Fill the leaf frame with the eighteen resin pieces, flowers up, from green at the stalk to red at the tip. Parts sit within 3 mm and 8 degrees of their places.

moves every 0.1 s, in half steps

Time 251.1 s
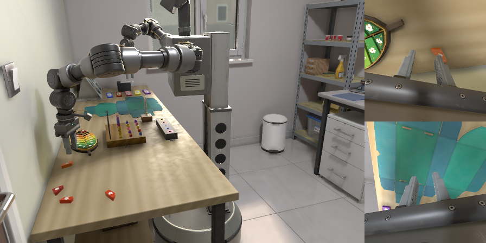C519 R411582699500600500425500433029e444502748 L384620499500600500497500400038e436529480

L488504461499410502500e501504498
L490508462499416502500
L490514465500426500500
L493520475500450500500
L496524486500472500500
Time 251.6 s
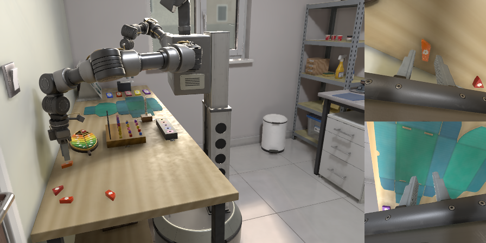C519 R411582699500600500425500433029e444501749 L381624491500600500556500417038e436532480

L499518497
hold
L500500500
hold
hold
L500510500500498500500
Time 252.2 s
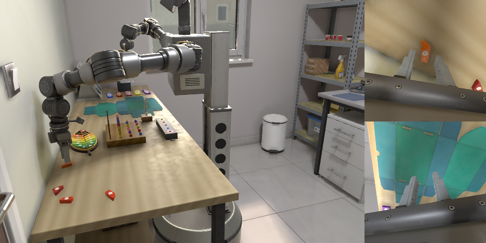C519 R411582699500600500425500433029e444501748 L381625491500600500558500418038e436534480

L501518503500494500500
L501522503
L500518500
hold
L502504501
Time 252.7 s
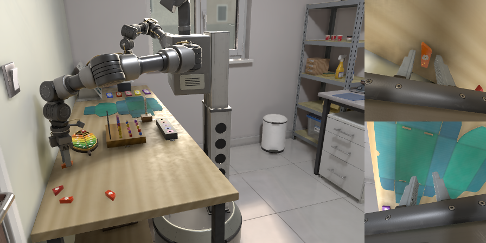C519 R411582699500600500425500433029e444501748 L381630491500600500560500420038e436537480

hold
L500500500500500500473
hold
L500500500
hold
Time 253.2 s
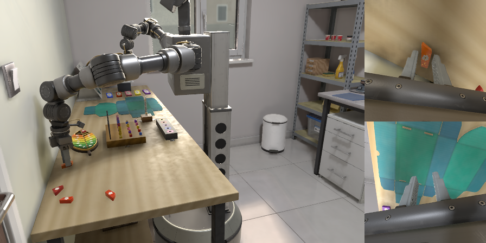C519 R411582699500600500425500433029e444501748 L381630491500600500560500420022e436537481

hold
hold
hold
L500500500500500500493
L500500500500500500504
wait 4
L500480504500506500500
L500460512500514500500
L498450536500540500500
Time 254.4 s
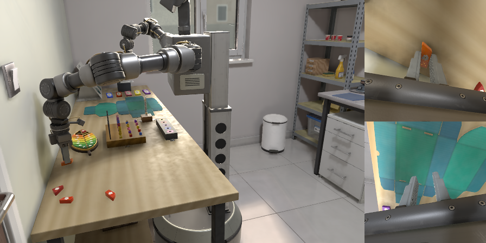C519 R410582699500600500425500433029e444501748 L381626492500600500556500417018e436535480

L496454560500566500500e490458513
L494466575500580500500e482462524
L495476578500584500500e480470527
L494484579500586500500e472478537
L496494576501586498500e475480536
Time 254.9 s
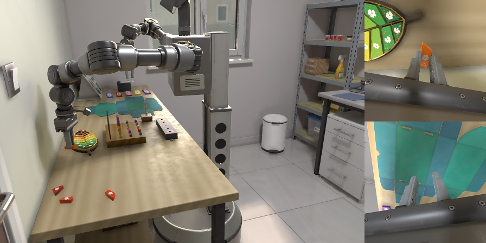C519 R411582699500600500425500433029e444501748 L380618510500600500491500400018e432526486

L495494578500586500500
L495496580500588500500
L495496578500586500500
L495498578501588498500
L495500578500586500500e473480556
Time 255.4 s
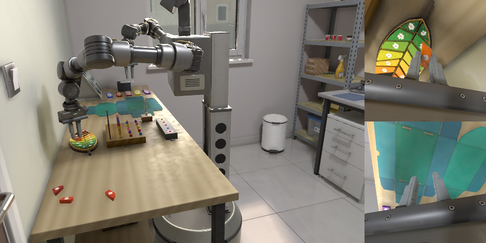C519 R411582699500600500425500433029e444501748 L379617530500600500424500435018e425522498

L495502578500586500500
L495502580500586500500
L495502578500586500500
L495504578500588500500
L494506575500586500500
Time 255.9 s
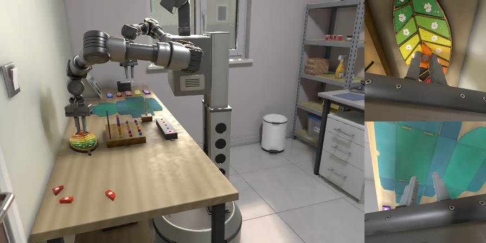C519 R411582699500600500425500433029e444502748 L378618550500600500400500507018e418519514

L496510571500580500500e482488568
L495512564502572501500e485492563
L497518545502550501500e488504544
L498522524500526500500e493518521
L499516506500510500500e496514507
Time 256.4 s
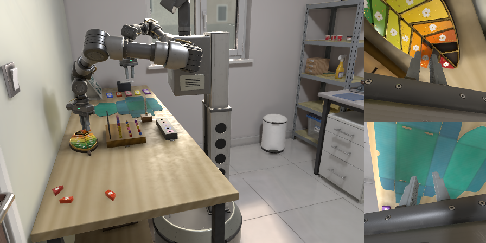C519 R411582699500600500425500433029e444501748 L377622564500600500418500557018e415519527

L499508502e499504502
L500500500
hold
hold
L500502500
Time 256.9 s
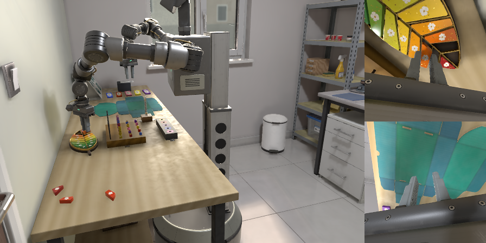C519 R411582699500600500425500433029e444501748 L377623564500600500418500558018e415520527

L498506499
L498508499
L500510500
L500510500
L500510500
